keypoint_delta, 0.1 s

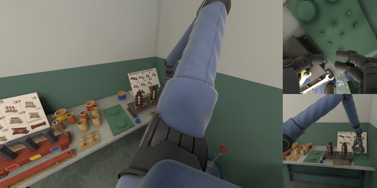R 267 552 883, -1 100 0, 99 1 -13, 24, tips 0 -24 159, 15 22 160, -15 22 160. Base. Head -68 32. Camera 642, 0 53 85, 100 0 0

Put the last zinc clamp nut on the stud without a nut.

R529541488508501505497500497t500500500i500500500m500500500 B500500500 E501500
